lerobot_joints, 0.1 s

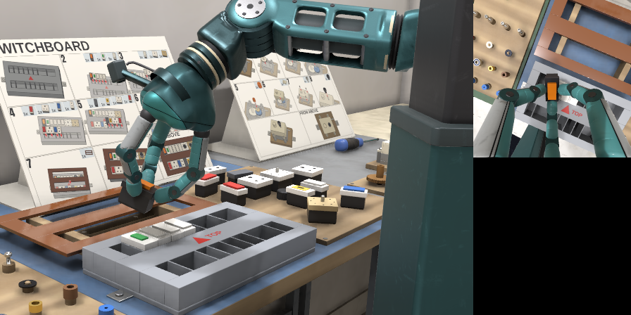R joints -70 -10 103 42 -58 106, 135 350 104, 7 31 -95, 61 -76 -21, 22, tips 0 -20 152, 17 10 152, -16 9 151. Torso joints 843. Base. Camera -674 335 340, 97 -11 -23, -11 -99 4
{"j1.pos": -69.8, "j2.pos": -10.0, "j3.pos": 103.4, "j4.pos": 42.5, "j5.pos": -57.9, "j6.pos": 105.9, "grip.pos": 15, "thumb_x.pos": 0.0, "thumb_y.pos": -19.8, "thumb_z.pos": 151.8, "index_x.pos": 16.9, "index_y.pos": 9.8, "index_z.pos": 151.8, "middle_x.pos": -15.9, "middle_y.pos": 9.2, "middle_z.pos": 151.1, "t1.pos": 843.0, "forward.pos": 0.0, "left.pos": 0.0, "turn_left.pos": 0.0}

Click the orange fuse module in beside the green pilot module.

{"j1.pos": -78.7, "j2.pos": -2.7, "j3.pos": 96.7, "j4.pos": 25.2, "j5.pos": -55.8, "j6.pos": 138.9, "grip.pos": 5, "thumb_x.pos": 0.0, "thumb_y.pos": -8.6, "thumb_z.pos": 146.3, "index_x.pos": 2.0, "index_y.pos": -0.7, "index_z.pos": 143.5, "middle_x.pos": -4.7, "middle_y.pos": 2.4, "middle_z.pos": 145.4, "t1.pos": 843.0, "forward.pos": 0.2, "left.pos": 0.0, "turn_left.pos": 0.0}
